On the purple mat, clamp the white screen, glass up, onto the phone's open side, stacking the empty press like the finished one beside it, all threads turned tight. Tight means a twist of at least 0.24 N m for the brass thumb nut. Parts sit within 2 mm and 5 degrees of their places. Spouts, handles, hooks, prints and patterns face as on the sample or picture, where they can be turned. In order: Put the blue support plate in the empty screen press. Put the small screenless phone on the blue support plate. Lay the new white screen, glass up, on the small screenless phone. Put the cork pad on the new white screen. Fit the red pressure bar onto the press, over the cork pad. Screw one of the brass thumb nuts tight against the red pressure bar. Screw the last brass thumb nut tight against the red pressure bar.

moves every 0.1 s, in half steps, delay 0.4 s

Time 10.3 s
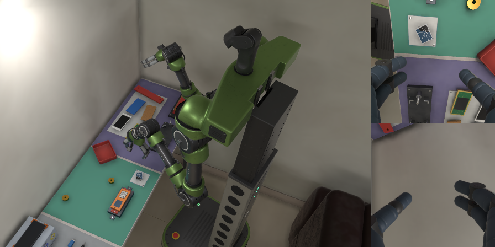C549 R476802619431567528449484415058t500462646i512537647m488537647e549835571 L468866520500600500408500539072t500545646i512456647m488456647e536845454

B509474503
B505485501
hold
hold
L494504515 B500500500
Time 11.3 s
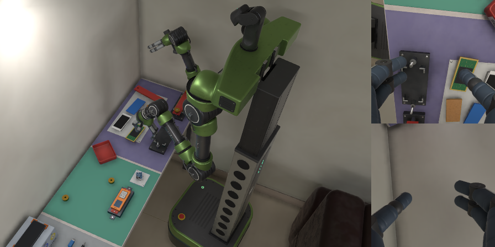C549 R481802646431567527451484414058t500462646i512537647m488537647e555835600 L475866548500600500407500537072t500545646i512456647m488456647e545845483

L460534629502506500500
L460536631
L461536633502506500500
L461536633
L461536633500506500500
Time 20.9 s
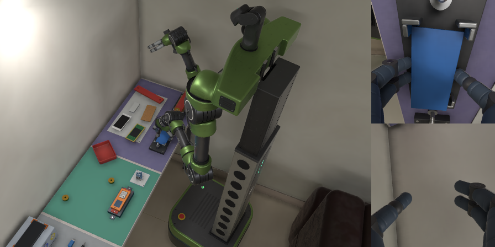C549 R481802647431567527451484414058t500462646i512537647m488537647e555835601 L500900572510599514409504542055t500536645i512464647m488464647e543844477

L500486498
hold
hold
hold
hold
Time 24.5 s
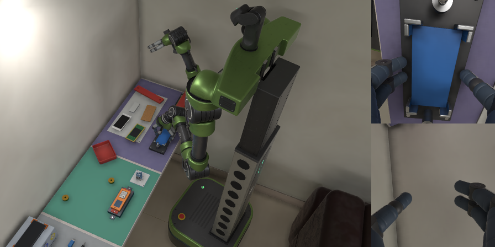C549 R481802647431567527451484414058t500462646i512537647m488537647e555835601 L499901572501600500407501536074t500547645i512456646m488457647e540845483

L478418499500504500500
L449418499500506500500
L417436500500506500500
L389462500500508500500
L371484500500508500500
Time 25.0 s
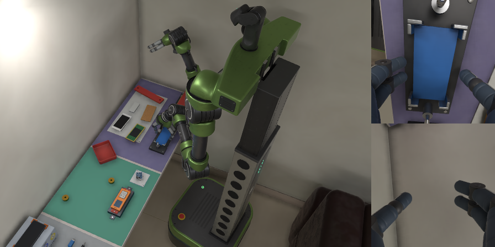C549 R481802647431567527451484414058t500462646i512537647m488537647e555835601 L499896572501600500407501536072t500545645i512456646m488456647e540845483

L365498499500508502500
L363506500500508502500
L373512500500508502500
L385518500
L413526498500506502500
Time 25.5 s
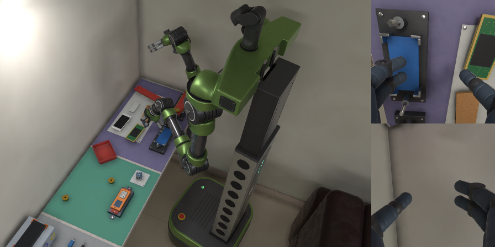C549 R481802647431567527451484414058t500462646i512537647m488537647e555835601 L478886572502600500409502541072t500545645i512456646m488456647e537846493

L445534498
L473532498
L492522499
hold
hold
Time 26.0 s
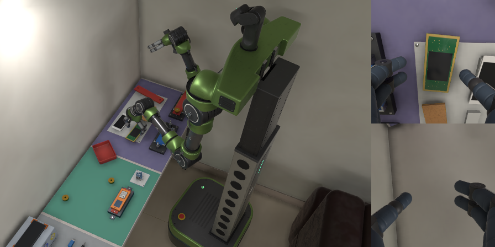C549 R481802647431567527451484414058t500462646i512537647m488537647e555835601 L457890572502600500411502545072t500545645i512456646m488456647e529845501

hold
hold
L507510507
L510522517
L513538522
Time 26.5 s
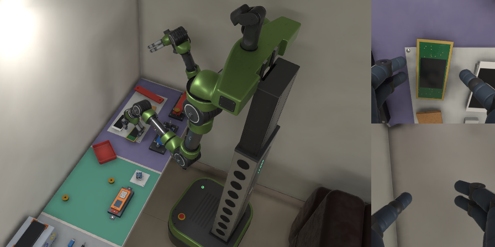C549 R481802647431567527451484414058t500462646i512537647m488537647e555835601 L456893572501600500411502546072t500545645i512456646m488456647e529845501

L513546520
L510544513
L507536505500498502500
L504522501
hold
L502504500500500500500
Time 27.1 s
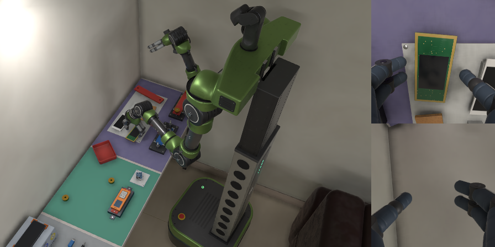C549 R481802647431567527451484414058t500462646i512537647m488537647e555835601 L457899576501600499411502546072t500545645i512456646m488456647e529845502

hold
hold
hold
L500496500
hold
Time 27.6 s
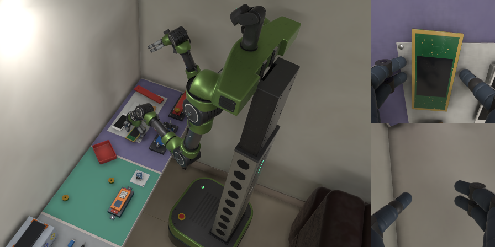C549 R481802647431567527451484414058t500462646i512537647m488537647e555835601 L458903576501600499411501545072t500545645i512456646m488456647e529845502

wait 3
L502498498t500491500i500509500m500508500
Lt500488500i500512500m500512500
Lt500488500i500512500m500512500
Lt500497500i500502500m500502500
Lt500494499i500504499m500504499
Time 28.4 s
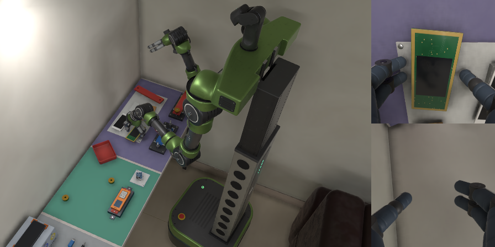C549 R481802647431567527451484414058t500462646i512537647m488537647e555835601 L458903576501600499411501545072t500545645i512456646m488456647e528845502

Lt500488498i500507499m500508499
L502486500t500487497i500509498m500509498
L502466500t500486497i500511498m500511498
L510438499500498500500m500512498
L526416496500496500500t500487498i500512498
L555412492500494500500
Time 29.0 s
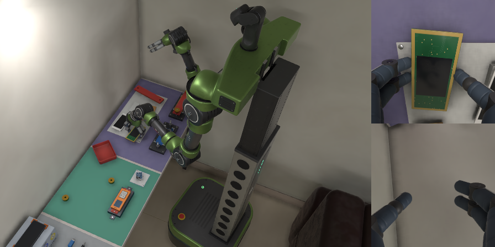C549 R481802647431567527451484414058t500462646i512537647m488537647e555835601 L458903576501600499411501545055t500536645i512464646m488464647e529845502

L589428489500494502500
L617452485500494502500
L635474483500494500500
L641488482500492500500
L641498482500492500500
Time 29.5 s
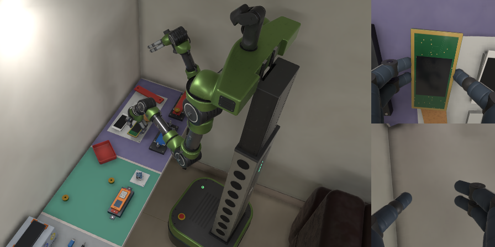C549 R481802647431567527451484414058t500462646i512537647m488537647e555835601 L462890576501600500410501543054t500535645i512464646m488464647e530845501

L627514484
L601534485500494500500
L569548490
L540554494
L520544495
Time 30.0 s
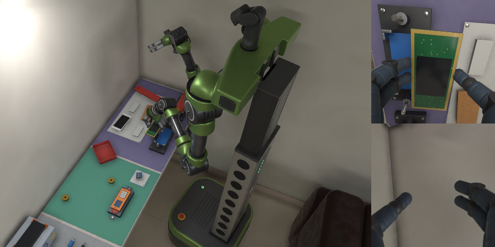C549 R481802647431567527451484414058t500462646i512537647m488537647e555835601 L490886573499600500408500539054t500535645i512464646m488464647e539846487

L508528497
hold
hold
hold
hold
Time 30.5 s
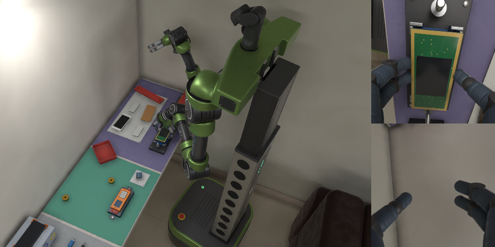C549 R481802647431567527451484414058t500462646i512537647m488537647e555835601 L499895571500600499407500537054t500535645i512464646m488464647e540845483

L500502500504500497500
L500506500505500495500
L500508500
L500508498501500496500
L500508498
L500508498
L502510500
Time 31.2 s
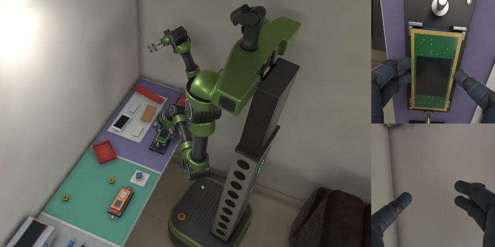C549 R481802647431567527451484414058t500462646i512537647m488537647e555835601 L499896572501600501407501537054t500535645i512464646m488464647e540845482

L502512500
L502512500
L502512500
hold
hold
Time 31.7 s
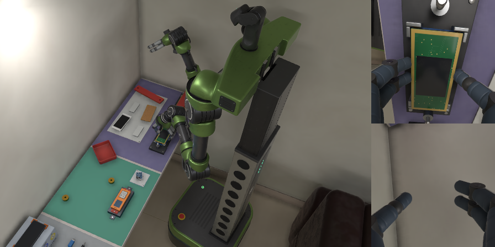C549 R481802647431567527451484414058t500462646i512537647m488537647e555835601 L499898571503600501407502537054t500535645i512464646m488464646e540845482

L502502500
hold
hold
hold
Lt500493499i500506499m500506499
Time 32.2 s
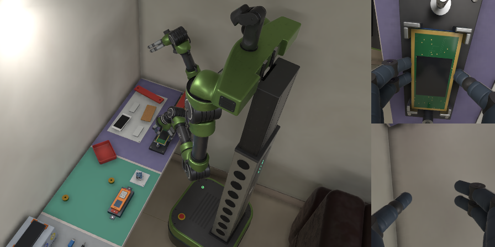C549 R481802647431567527451484414058t500462646i512537647m488537647e555835601 L499900571503600501407502537054t500536645i512464646m488465646e541845482

Lt500499500i500501500m500501500
Lt500502500i500498500m500498500
Lt500503500i500497500m500497500
Lt500503500i500496500m500496500
Lt500508500i500493500m500493500
Lt500506500
hold
Lt500502500
hold
L502488498
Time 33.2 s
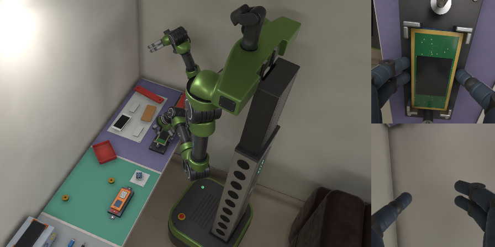C549 R481802647431567527451484414058t500462646i512537647m488537647e555835601 L499900572503600501407502537067t500542645i512458646m488458647e540845482

L502466498
L492440501
L475418508
L446416516500502502500
L415434526
L388460534498504502500
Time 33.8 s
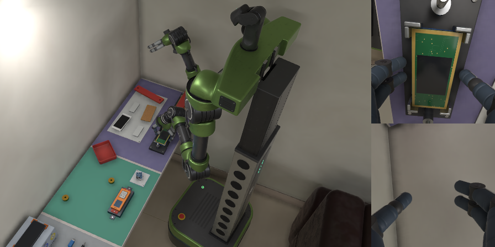C549 R481802647431567527451484414058t500462646i512537647m488537647e555835601 L499899571503600501407502537072t500545645i512456646m488456646e541845482

L373484541
L367496542498504500500
L364502540
L364504540500504502500
L364504540
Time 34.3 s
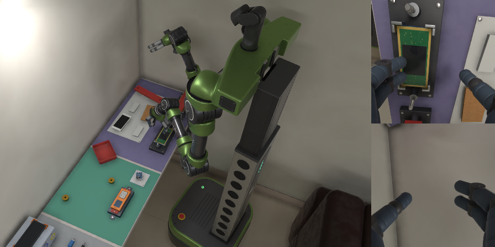C549 R481802647431567527451484414058t500462646i512537647m488537647e555835601 L488886575502600501408502538072t500545645i512456646m488456646e538846490

L365506542501504504500
L365506542
L372510539500504502500
L386516535
L415526524500502502500
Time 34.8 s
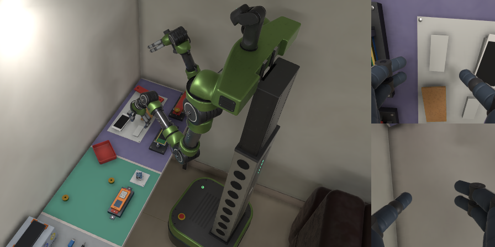C549 R481802647431567527451484414058t500462646i512537647m488537647e555835601 L459886584502600500409502540072t500545645i512456646m488456646e523843510

L448536516
L477534505
L492524501
hold
hold
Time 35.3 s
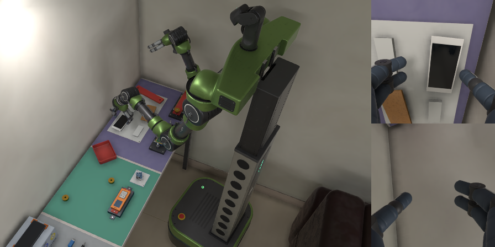C549 R481802647431567527451484414058t500462646i512537647m488537647e555835601 L437889591502600500409502542072t500545645i512456646m488456646e511837520

hold
hold
L507510509
L511522519498502500500
L513536522
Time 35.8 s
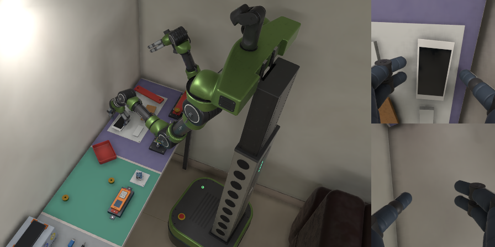C549 R481802647431567527451484414058t500462646i512537647m488537647e555835601 L434894592501600500409501542072t500545645i512456646m488456646e509836521

L511544521
L508542513
L505534507
L504522501
hold
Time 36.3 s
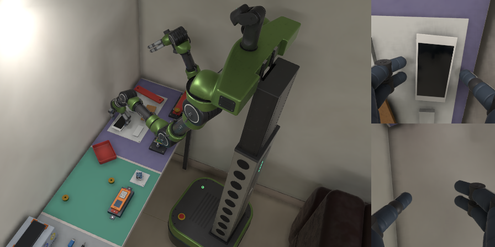C549 R481802647431567527451484414058t500462646i512537647m488537647e555835601 L435898594501600499410502543072t500545645i512456646m488456646e509836523

hold
hold
hold
Lt500491500i500509500m500509500
Lt500488500i500512500m500512500
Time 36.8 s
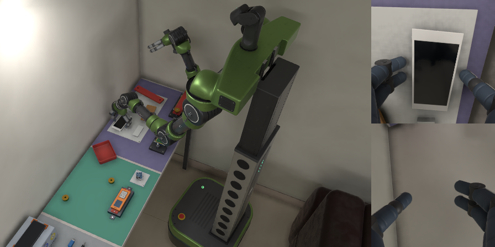C549 R481802647431567527451484414058t500462646i512537647m488537647e555835601 L436903596501600499410501543072t500545645i512456646m488456646e508835524

Lt500488500i500512500m500512500
Lt500497500i500502500m500502500
Lt500495499i500503499m500502499
Lt500492498i500505499m500505499
L500486500t500492499
L500464500t500491499i500508499m500508499
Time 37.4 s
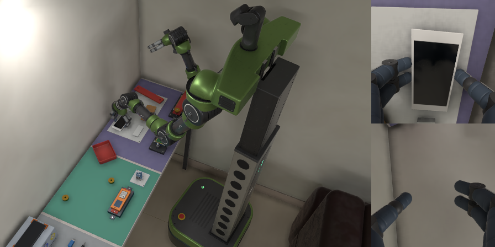C549 R481802647431567527451484414058t500462646i512537647m488537647e555835601 L436904596501600499410501543056t500537645i512464647m488464647e508835524

L510436497
L529412488
L557410478500498500500
L590426465500496500500
L616452453500496500500
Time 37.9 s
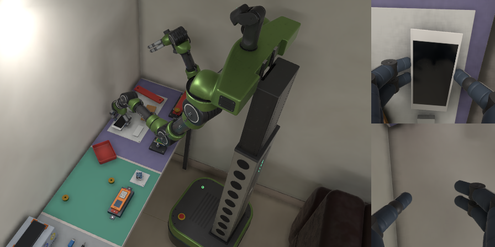C549 R481802647431567527451484414058t500462646i512537647m488537647e555835601 L436899596501600499410501543055t500536645i512464646m488464646e509835524

L632474447500496500500
L637488444500496500500
L639496443500496500500
L639498443500496500500
L639500443500496500500
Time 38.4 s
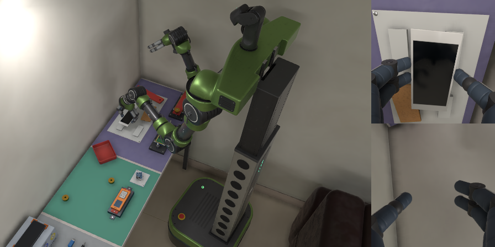C549 R481802647431567527451484414058t500462646i512537647m488537647e555835601 L450887590501600500409501542055t500536645i512464646m488464646e517840517

L639500443
L639502443500496500500
L626512449
L605532459
L572548469500498498500
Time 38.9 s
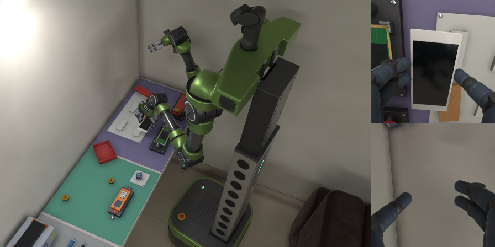C549 R481802647431567527451484414058t500462646i512537647m488537647e555835601 L477886580500600500408500539055t500536645i512464646m488464646e533845500

L542556482
L519548491
hold
hold
hold
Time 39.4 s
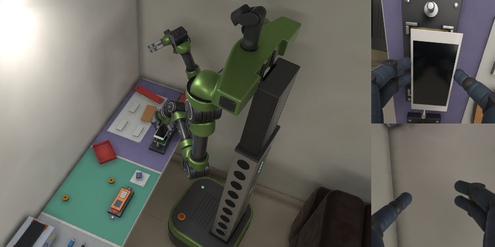C549 R481802647431567527451484414058t500462646i512537647m488537647e555835601 L498892572500600500407500537055t500536645i512464646m488464646e540845483

hold
hold
L502504500500500498500
L500510500
L500512500
L500512498
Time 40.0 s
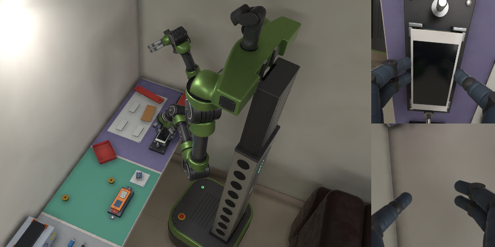C549 R481802647431567527451484414058t500462646i512537647m488537647e555835601 L499896571500600500407500537055t500536645i512464646m488464646e540845482

L502510500
L502508500
L502508500
L502506498
L502506498
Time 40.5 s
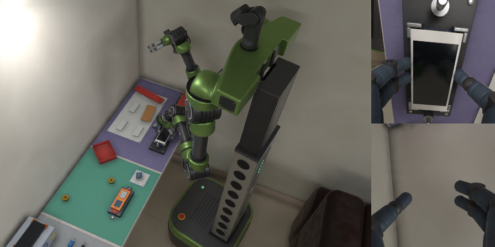C549 R481802647431567527451484414058t500462646i512537647m488537647e555835601 L499898571501600500407501537055t500536645i512464646m488464646e540845482

hold
hold
hold
Lt500496500i500504500m500504500
Lt500499500i500500501m500500501
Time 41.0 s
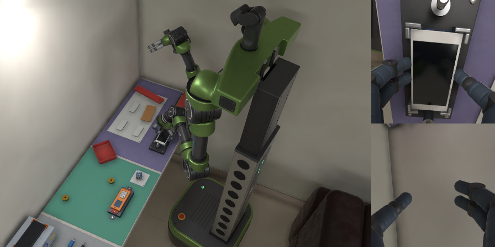C549 R481802647431567527451484414058t500462646i512537647m488537647e555835601 L499900571501600500407501537055t500536645i512464646m488464646e540845482

Lt500501500i500498500m500498500
Lt500503500i500497500m500497500
Lt500504500i500496500m500496500
Lt500508500i500493500m500493500
Li500495500m500495500
Lt500504500
hold
Li500499500m500499500
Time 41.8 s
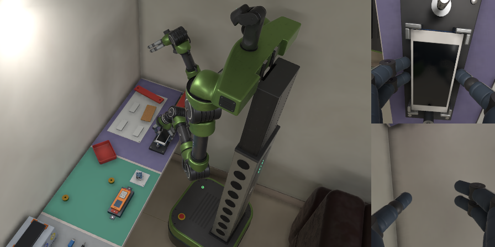C549 R481802647431567527451484414058t500462646i512537647m488537647e555835601 L499900571501600500407501537062t500540645i512460647m488461647e540845482

L502486500
L502464500
L495440509500498500500
L484420527500496500500
L467422551500494500500
L449442580500492500500
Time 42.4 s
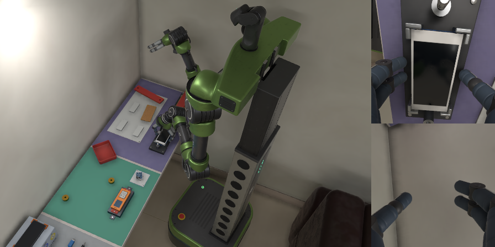C549 R481802647431567527451484414058t500462646i512537647m488537647e555835601 L499899571501600500407501537072t500545645i512456647m488456647e540845482

L436468600500490500500
L427490614500490500500
L424500618500490500500
L422506618500488500500
L427510612500490502500
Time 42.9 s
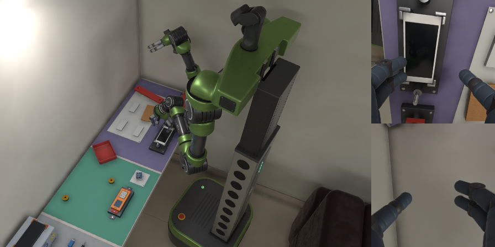C549 R481802647431567527451484414058t500462646i512537647m488537647e555835601 L494887580501600500406501534072t500545645i512456647m488456647e538846491

L434516601500490502500
L450524576
L468532547
L485532522
L495522507502498500500
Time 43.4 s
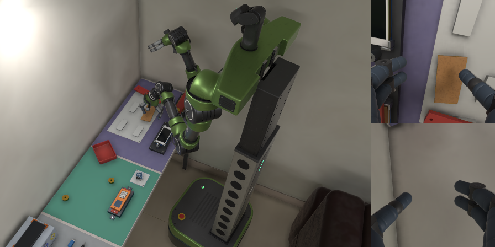C549 R481802647431567527451484414058t500462646i512537647m488537647e555835601 L477888604501600499404502527072t500545645i512456647m488456647e526841520

hold
hold
hold
hold
L503512510
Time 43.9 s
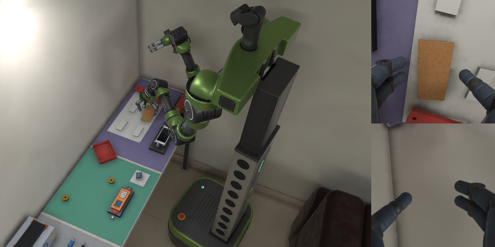C549 R481802647431567527451484414058t500462646i512537647m488537647e555835601 L473893610501600499403502525072t500545645i512456647m488456647e523838526

L505524520
L506540525
L505548523
L504544516500500502500
L503536508
L502524500
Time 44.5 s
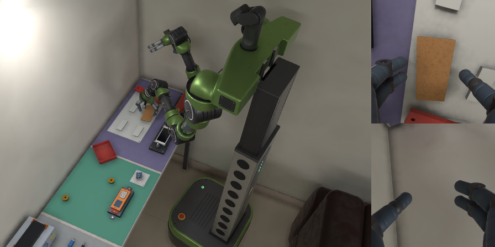C549 R481802647431567527451484414058t500462646i512537647m488537647e555835601 L474896613502600500403502524072t500545645i512456647m488456647e523837529

hold
hold
L502500498
hold
hold
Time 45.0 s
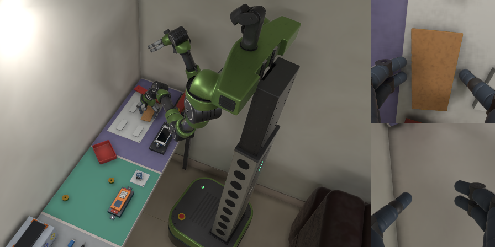C549 R481802648431567527451484414058t500462646i512537647m488537647e555835601 L474903615501600499403501524072t500545645i512456647m488456647e522836531

Lt500491500i500508500m500508500
Lt500488500i500512500m500512500
Lt500488500i500512500m500512500
Lt500497500i500502500m500502500
Lt500494499i500503499m500503499
Lt500490498i500507499m500506499
L500488498t500489498m500508499
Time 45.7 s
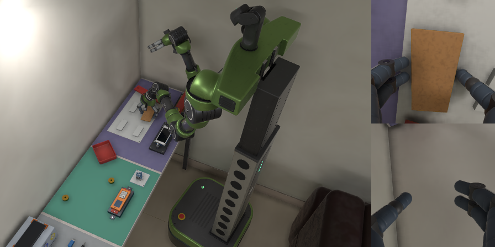C549 R481802647431567527451484414058t500462646i512537647m488537647e555835601 L474903615501600500403501524059t500538645i512462647m488462647e522836531

L500468498t500488498i500510499m500510499
L505440491t500489498
L511416480500504500500
L526412456500506500500
L542428427500508500500
L557450403500508500500
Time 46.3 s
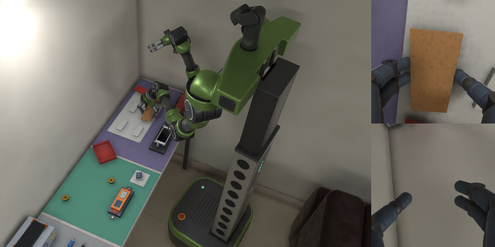C549 R481802648431567527451484414058t500462646i512537647m488537647e555835601 L474902615501600499403501524055t500535645i512464647m488464647e522836531

L564472386500510500500
L569486379500510500500
L569494377500510500500
L569500379500510500500
L569502379498508500500
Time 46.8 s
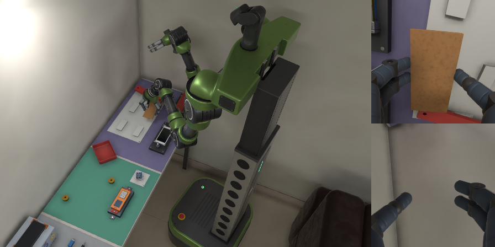C549 R481802648431567527451484414058t500462646i512537647m488537647e555835601 L480887604500600500404500528054t500535645i512464647m488464647e528842516

L561516392498508500500
L550534414
L532550441500504500500
L517554467
L508544485
